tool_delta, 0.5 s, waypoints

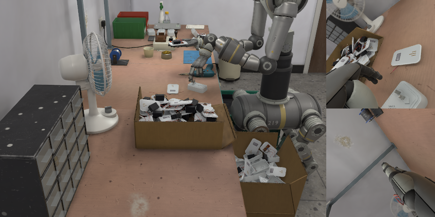R 91 550 1884, -51 -83 -23, -80 55 -22, 25, tips 47 87 62, 23 120 81, 3 129 86, -15 122 82, -33 101 74. L 168 716 1641, 4 100 -9, 71 3 71, 77, tips 13 6 104, 20 -85 106, 6 -84 105, -8 -34 55, -18 -33 50. Camera 1533, 0 48 88, 100 1 0

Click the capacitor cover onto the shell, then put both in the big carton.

R500500500500500500501t500501500i500500500m501501500r500500501l500501498 L502499511499499479501t500500500i500500500m500500500r500500499l500500500
